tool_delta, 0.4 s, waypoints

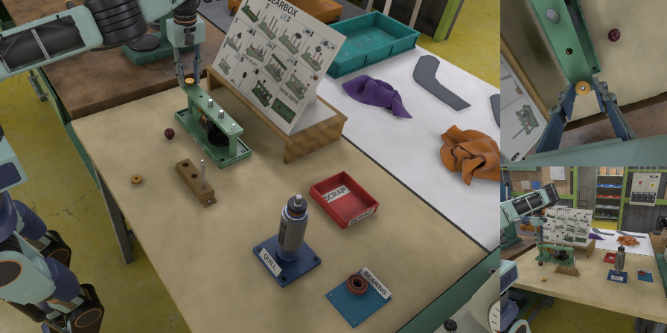R -154 683 1053, 0 100 0, -88 -1 -48, 37. Base. Camera 826, 3 71 70, 100 -5 0

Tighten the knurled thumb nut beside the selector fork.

R500501499500500392500 B500499500
